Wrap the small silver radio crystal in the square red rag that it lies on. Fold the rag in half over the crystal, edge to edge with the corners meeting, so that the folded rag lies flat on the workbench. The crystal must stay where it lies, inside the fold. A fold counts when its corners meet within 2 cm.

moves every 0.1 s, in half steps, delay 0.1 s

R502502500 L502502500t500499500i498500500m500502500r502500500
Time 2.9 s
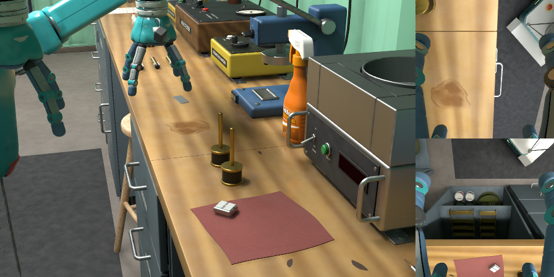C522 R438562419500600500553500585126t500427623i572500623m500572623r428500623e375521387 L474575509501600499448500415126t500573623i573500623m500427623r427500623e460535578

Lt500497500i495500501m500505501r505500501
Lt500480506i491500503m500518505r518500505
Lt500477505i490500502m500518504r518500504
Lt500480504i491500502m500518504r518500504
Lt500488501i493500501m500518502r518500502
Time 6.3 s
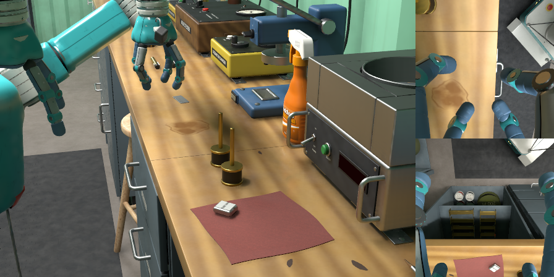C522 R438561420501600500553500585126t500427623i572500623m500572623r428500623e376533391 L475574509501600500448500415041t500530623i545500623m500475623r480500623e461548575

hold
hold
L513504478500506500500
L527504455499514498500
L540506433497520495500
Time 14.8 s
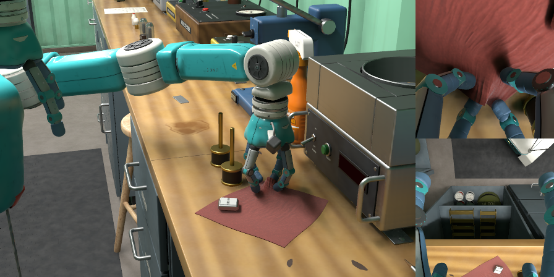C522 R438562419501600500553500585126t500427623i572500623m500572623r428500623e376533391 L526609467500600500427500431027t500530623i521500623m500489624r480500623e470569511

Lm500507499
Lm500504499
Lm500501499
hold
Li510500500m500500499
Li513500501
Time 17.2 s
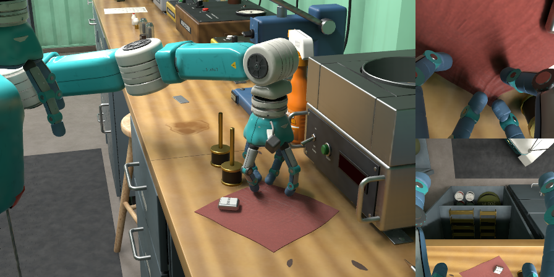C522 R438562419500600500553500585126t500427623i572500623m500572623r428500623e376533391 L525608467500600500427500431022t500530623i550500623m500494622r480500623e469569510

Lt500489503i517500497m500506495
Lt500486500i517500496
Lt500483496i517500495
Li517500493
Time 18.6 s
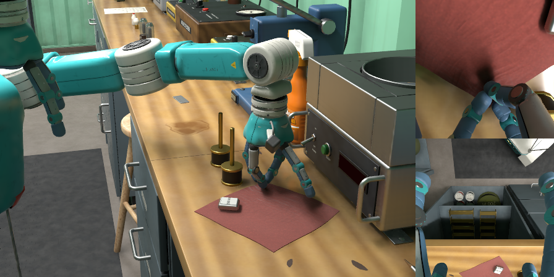C522 R438562419500600500553500585126t500427623i572500623m500572623r428500623e376533391 L525608467500600500428500431000t500508624i594500610m500500617r480500623e469569510

L503496503498482500500
hold
L501502504500500500500i500500499
Li501500499
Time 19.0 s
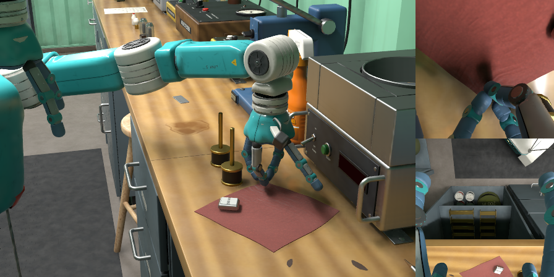C522 R438562419500600500553500585126t500427623i572500623m500572623r428500623e376533391 L526607467500600500436500423000t500508624i599500606m500500617r480500623e469568510

Li502500498
Lt500506499i502500498m500490506r503500500
Lt500510498i492500507m500491502
Lt500510498i485500512
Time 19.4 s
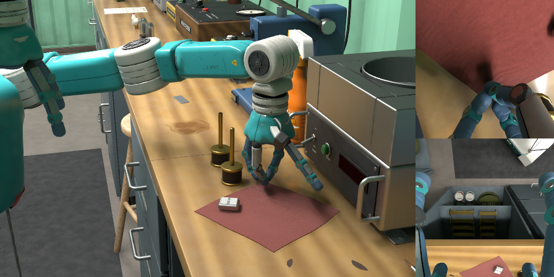C522 R438562419500600500553500585126t500427623i572500623m500572623r428500623e376533391 L526607467500600500436500423000t500509624i599500606m500499618r480500623e469568510

Lt500515500i485500511m500492500
Lt500513501i484500510m500490502
Lt500510501i484500509m500489503
Li485500507m500488503
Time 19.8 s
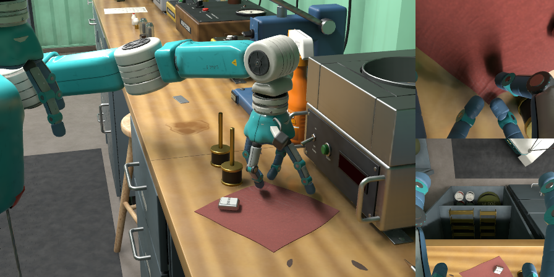C522 R438562419500600500553500585126t500427623i572500623m500572623r428500623e376533391 L526607467500600500436500423024t500525623i583500618m500488620r483500623e469568510

Li489500504m500491502
Lm500494501
Li494500501
Li494500501
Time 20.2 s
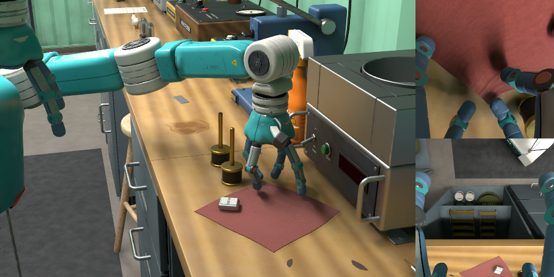C522 R438562419500600500553500585126t500427623i572500623m500572623r428500623e376533391 L526607467500600500436500423040t500530623i568500625m500477623r483500623e469568510

Li494500501
Li494500500
L502502500i494500500
L502508499i494500500
L502514499i494500500
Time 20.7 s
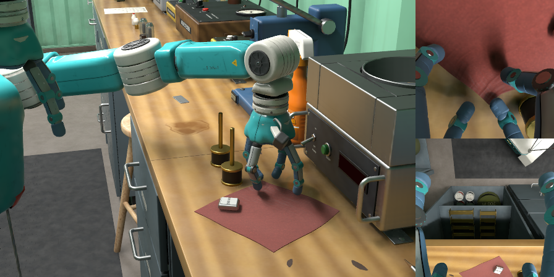C522 R438562419500600500553500585126t500427623i572500623m500572623r428500623e376533391 L526608467500600500436500423041t500530623i558500626m500475623r483500623e469568509

L502514500i494500499
L501512502i494500499
Li493500499
Li492500499
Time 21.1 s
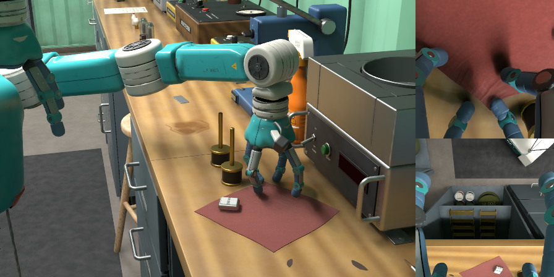C522 R438562419501600500553500585126t500427623i572500623m500572623r428500623e376533391 L526609467501600499436500423041t500530623i555500624m500475623r483500623e469569510

Li491500499
hold
hold
hold
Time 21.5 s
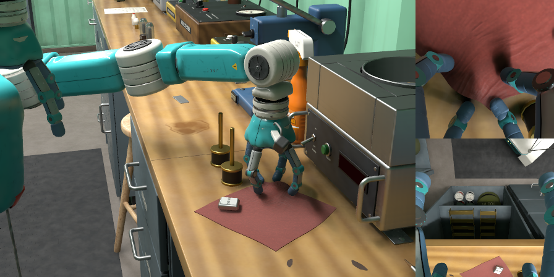C522 R438562419501600500553500585126t500427623i572500623m500572623r428500623e376533391 L526609467500600499436500423041t500530623i547500623m500475623r483500623e469569511

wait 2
Li497500500
Li489500501
hold
Li489500501
Li489500501
Li489500500
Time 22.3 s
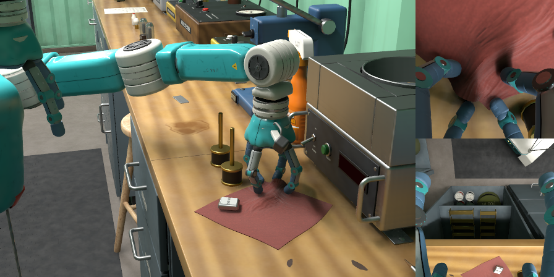C522 R438562419501600500553500585126t500427623i572500623m500572623r428500623e376533391 L526609467501600499436500423041t500530623i538500623m500475623r483500623e469569511

L500510502i489500500
Li491500500
Li494500500
hold
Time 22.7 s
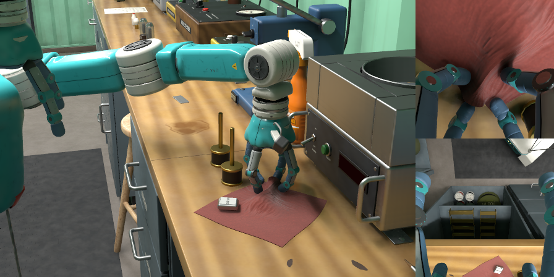C522 R438562419501600500553500585126t500427623i572500623m500572623r428500623e376533391 L526609467501600499436500423041t500530623i526500623m500475623r483500623e469569511

hold
hold
Lm500507501
hold
Lm500507501
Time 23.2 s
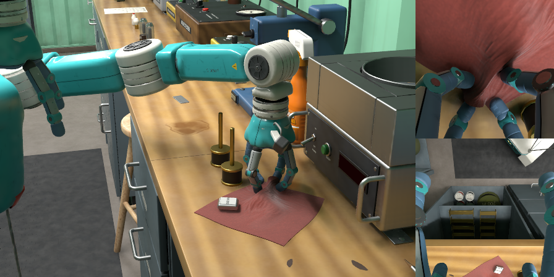C522 R438562419501600500553500585126t500427623i572500623m500572623r428500623e376533391 L526609467500600499436500423038t500530623i523500623m500478624r483500623e469569511

Lm500507500
Lm500508500
Lm500508500
Lm500508500
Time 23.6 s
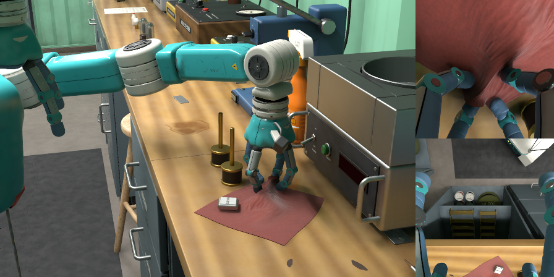C522 R438562419501600500553500585126t500427623i572500623m500572623r428500623e376533391 L526609467500600500436500423031t500530623i523500623m500486624r483500623e469569511

Lm500508499
Lm500508498
Lm500508497
Lm500503498
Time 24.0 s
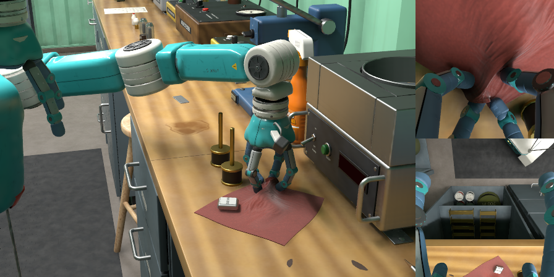C522 R438562419501600500553500585126t500427623i572500623m500572623r428500623e376533391 L526609467500600500436500423022t500530623i523500623m500495623r483500623e469569511

Lm500498500
Lm500496501
hold
hold
hold
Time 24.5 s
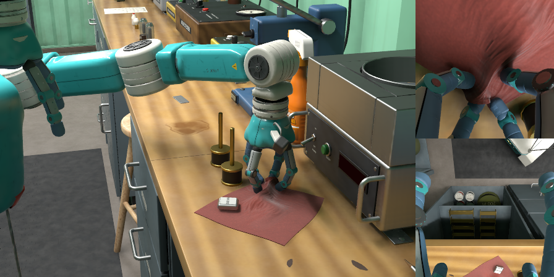C522 R438562419501600500553500585126t500427623i572500623m500572623r428500623e376533391 L526609467500600500436500423023t500529623i522500623m500493623r483500623e469569511

Li504500501m500499500
Li511500501
hold
Li512500501
Li512500501
hold
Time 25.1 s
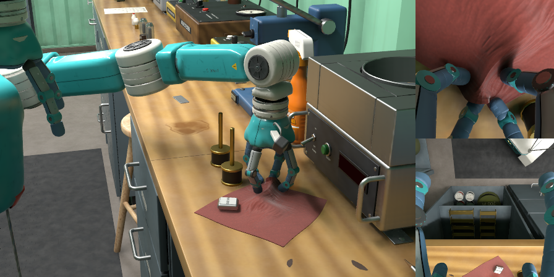C522 R438562419501600500553500585126t500427623i572500623m500572623r428500623e376533391 L526609467500600500436500423024t500529623i529500623m500492623r483500623e469569511

hold
hold
hold
L500502500
L499496498
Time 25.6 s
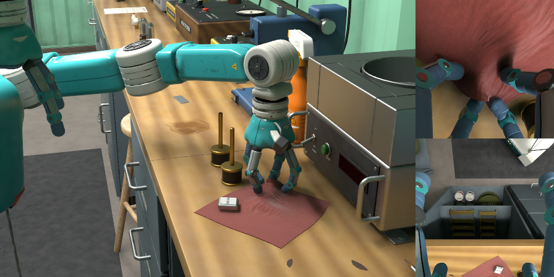C522 R438562419501600500553500585126t500427623i572500623m500572623r428500623e376533391 L526609467500600499436500423024t500530623i536500623m500492623r483500623e469569511

L499496498i503500500
hold
hold
hold
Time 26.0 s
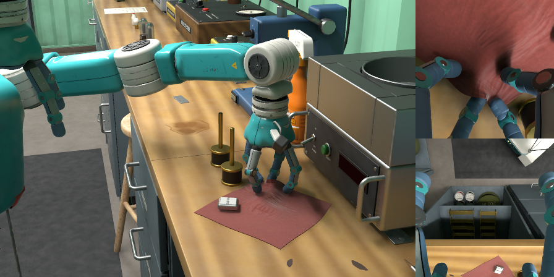C522 R438562419500600500553500585126t500427623i572500623m500572623r428500623e376533391 L525608467500600500436500423025t500530623i539500623m500492623r483500623e469569509

Lt500491500m500508495
Lt500490503m500509494
Lt500489503m500509494
Lt500486500m500505496
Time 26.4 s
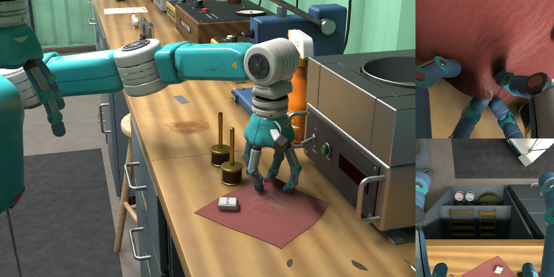C522 R438562419500600500553500585126t500427623i572500623m500572623r428500623e376533391 L526608467500600500436500423011t500522625i540500623m500498619r483500623e469569509

Lt500483496
hold
hold
hold
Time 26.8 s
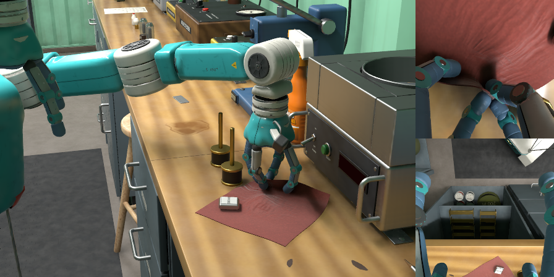C522 R438562419500600500553500585126t500427623i572500623m500572623r428500623e376533391 L525608467500600500436500423000t500510625i540500623m500499618r483500623e469569509

hold
L503502497499504498500
L506500493497510493500
L508500492496516491500
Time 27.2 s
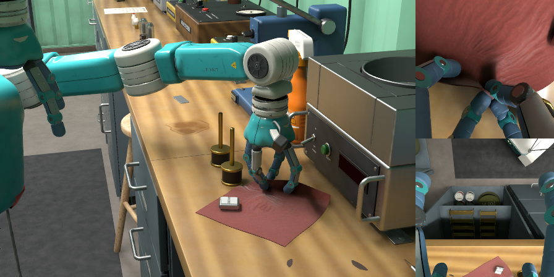C522 R438562419500600500553500585126t500427623i572500623m500572623r428500623e376533391 L526608466501600499434500425000t500510625i540500623m500499618r483500623e469569510

L509498488494520490500
L510498484494522490500
L510498482496524489500
L510498482496526489500
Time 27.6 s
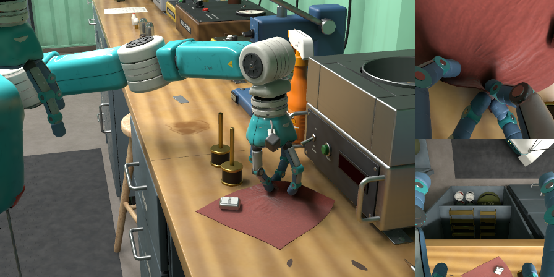C522 R438562419500600500553500585126t500427623i572500623m500572623r428500623e376533391 L528608463508599495424503436000t500510625i540500623m500499618r483500623e470568513

L508498483496526489500
L508498485496522489500
L508498485498520491500
L505498489497516493500
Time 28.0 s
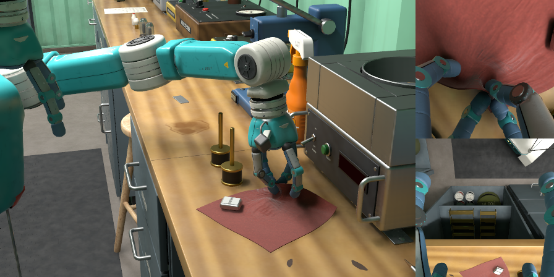C522 R438562419500600500553500585126t500427623i572500623m500572623r428500623e376533391 L530607459516598490414509450000t500510625i540500623m500499618r483500623e470568514

L502500490499510496500
L502500499500504498500
hold
hold
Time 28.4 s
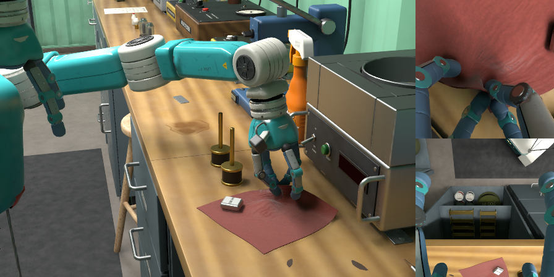C522 R438562419500600500553500585126t500427623i572500623m500572623r428500623e376533391 L530606457518598489411511456000t500510625i540500623m500499618r483500623e470568513

hold
L500502500
hold
L500502498499502498500
L504500493497504495500
L505498489497506495500
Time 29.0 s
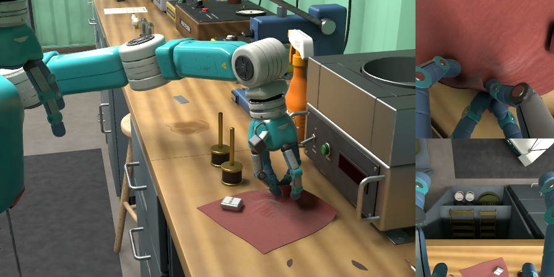C522 R438562419500600500553500585126t500427623i572500623m500572623r428500623e376533391 L530606457519597488411512457000t500510625i540500623m500499618r483500623e470568514

L504498484497508495500
L504498484497508493500
L504498484497506493500
L502496490
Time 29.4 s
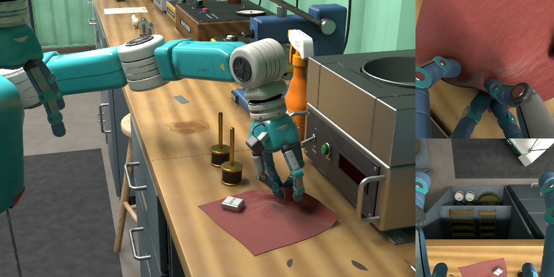C522 R438562419500600500553500585126t500427623i572500623m500572623r428500623e376533391 L531606454522596485409515462000t500510625i540500623m500499618r483500623e470568513

L499492498
L493490503500500502500
L490492508501498504500
L492494508503496505500
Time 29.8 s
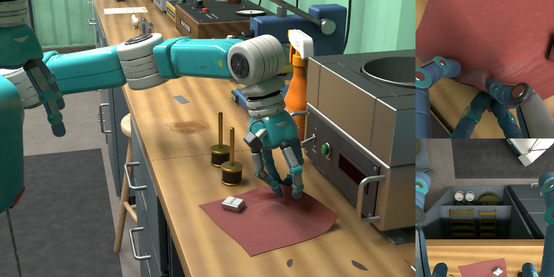C522 R438562419500600500553500585126t500427623i572500623m500572623r428500623e376533391 L531604453522596484409515462000t500510625i540500623m500499618r483500623e470567513

hold
hold
hold
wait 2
Li517500500r491500500
